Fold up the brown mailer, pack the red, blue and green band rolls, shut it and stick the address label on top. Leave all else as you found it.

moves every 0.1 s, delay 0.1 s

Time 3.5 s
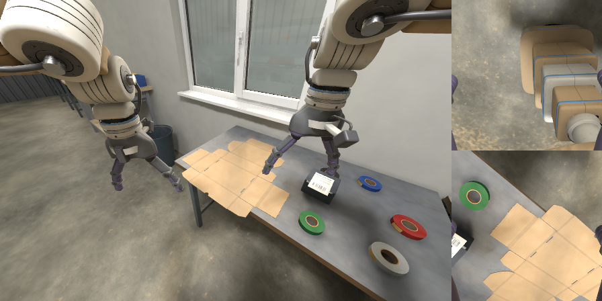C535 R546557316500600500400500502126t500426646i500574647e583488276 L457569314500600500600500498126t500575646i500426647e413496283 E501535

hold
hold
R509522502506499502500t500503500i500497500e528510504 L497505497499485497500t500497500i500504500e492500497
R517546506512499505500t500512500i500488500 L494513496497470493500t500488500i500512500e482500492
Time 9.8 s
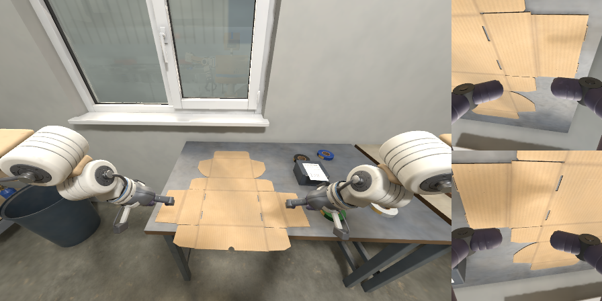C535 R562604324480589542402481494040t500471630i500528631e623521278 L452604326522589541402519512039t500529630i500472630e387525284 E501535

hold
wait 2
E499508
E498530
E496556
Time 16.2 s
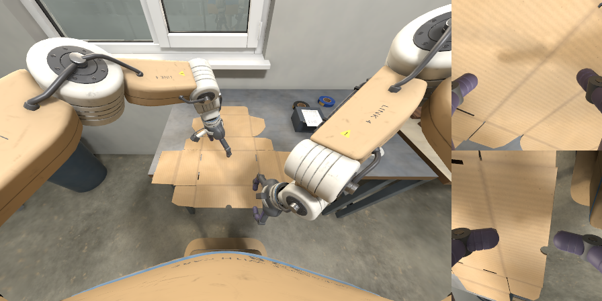C552 R525621294475592530499531405045t500469630i500530631e569521305 L499618349512599511438499579093t500555646i500445647e455529302 E500552

R499499498500499500500
hold
hold
R499499498
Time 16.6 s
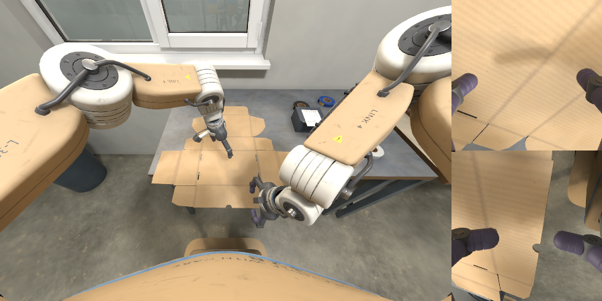C552 R525621294475592530500531405045t500469630i500530631e568521305 L499619349512599510439499579093t500555646i500445647e455530302 E500552

hold
L499497498
L498497497
hold
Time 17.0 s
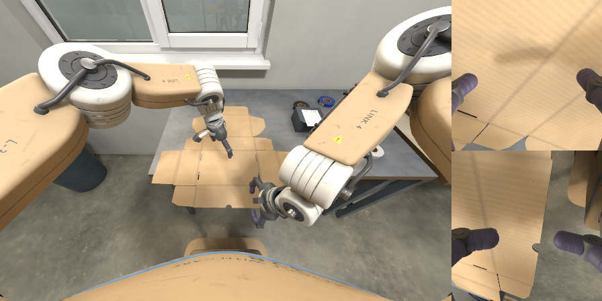C552 R525621294475592530500531405045t500469630i500530631e568521305 L499618349512599511439499579093t500555646i500445647e455529302 E500552

hold
hold
R500513501502500500500 L500513500
R500527503504500501500 L500527501
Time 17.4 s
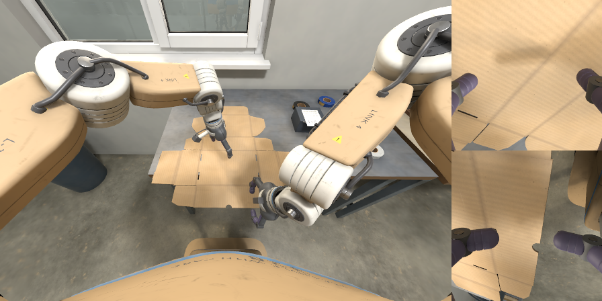C552 R525623294475592531499532405045t500469630i500530631e568523305 L499620349512599511439499579093t500555646i500445647e455531303 E500552

R500533503505500501500 L500529500
R500528504506500500500 L500521499
R499516507506500500500e509529502 L500512498
R499506512505500500500e516518500 L499508498501500500500
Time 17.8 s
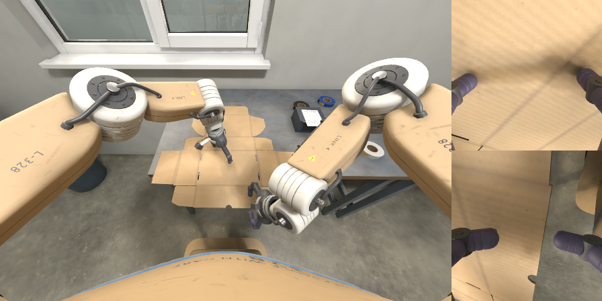C552 R525634297474589537499539408045t500469630i500530631e569538306 L499629349513599510439500579093t500555646i500445646e458537302 E500552

R501499518504500500500
R501494519503500500500
R500482513504500500500 Li500500502
R499470507504500500500
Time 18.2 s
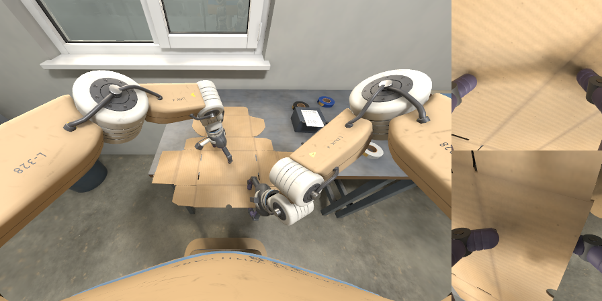C552 R525632304474587542499543410046t500469630i500531631e573537307 L499629350513599510439500579093t500555646i500445645e457538302 E500552

R499463509503500500500
R499462517500501500500 Lt500501500
R500467527495501500500i500494497 Li500501502
R500475536490500500500i500492497
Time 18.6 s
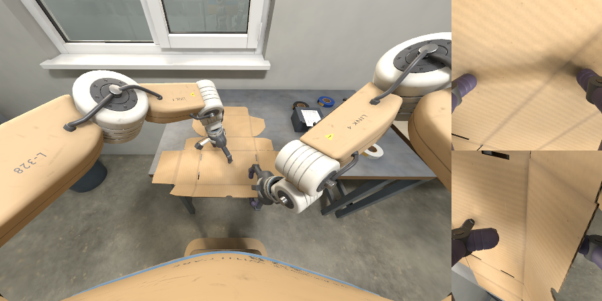C552 R525619311475587542499543410051t500469630i500536632e578525306 L499629350513599510439500579093t500555646i500445646e458538302 E500552

R500486543486500500500i500491496
R499496547484500501500i500490496e523501496 Lt500501500
R499508544485500501500i500489496e508509500 Li500500502
R500518539488500501500i500489497e497515503
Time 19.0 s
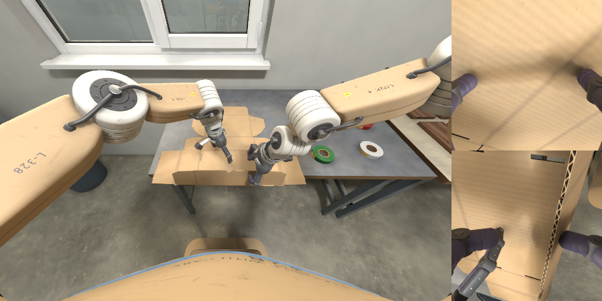C552 R525618328475594523499524403048t500469630i500533630e588524305 L499629350513599510439501579093t500555646i500445646e457538303 E500552

R500525531490500501500
R500527522492500501500i500492498
R501523516i500491502
R502519510i500491504
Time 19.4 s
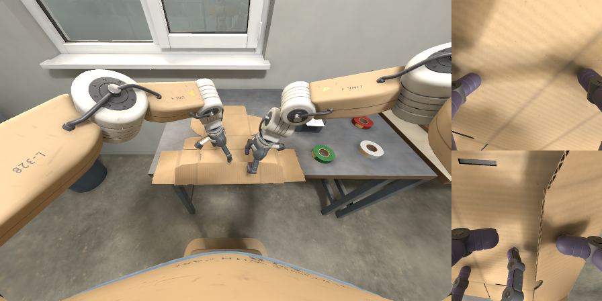C552 R524624336474596510500511401047t500468630i500533623e585529306 L499628351514598510438501579091t500556646i500449647e457538303 E500552

R503503503504501499500i500489508 Lt500499500i500495501
R503489495507501499500i500488510 Li500494501
R502479481511500500500i500490510
R500474467515500500500i500492506 Li500494500
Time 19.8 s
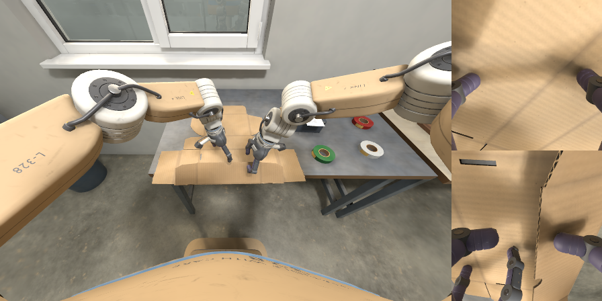C552 R525620332475595517499517402042t500468630i500527631e588526305 L499628350514599509438501579090t500554646i500447647e457538302 E500552

R499479457517500500500i500495503 L500508496
R498484457514502501500t500503500i500496502e491484499 Lt500502500i500494500
R496475464502512506500i500498500
R496463475487523512500i500503497
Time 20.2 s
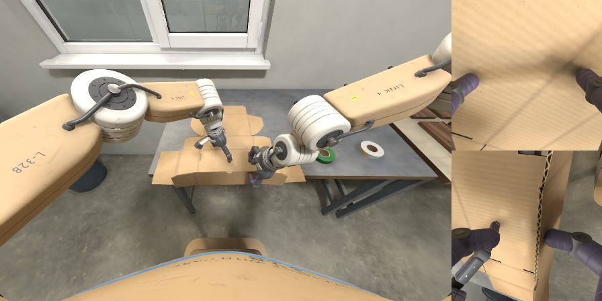C552 R525614318474590534496534406035t500470630i500522634e588522304 L499629350514599510438501579091t500554646i500447647e457538302 E500552

R505465476479529515500i500506496 Lt500502501i500493501
R516476473476530516500
R524488472476531517500i500504499
R527497474476531517500 Lt500503500i500492500
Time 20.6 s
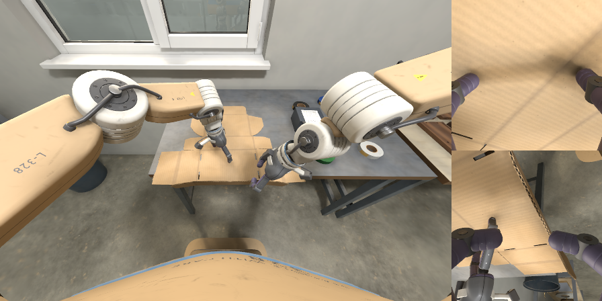C552 R529602307464591519449498414039t500471630i500527630e604516298 L499629350514599510438501579091t500555647i500447647e457538302 E500552

R527506477476530516500e559523471
R526514481476530516500
R521523487477531516500 Li500491500
R516530493478530516500 Lt500502499
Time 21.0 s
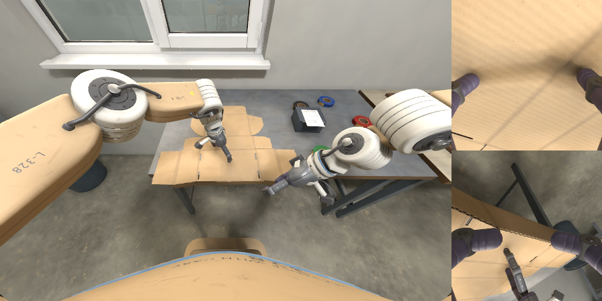C552 R539607299449586508423459450040t500471630i500528630e625528285 L499629350514599510438501579092t500556647i500447647e457538302 E500552

R511536499478530516500 Li500490500
R509536502479528515500
R506524501486519509500
R502508500496507503500 Li500490499
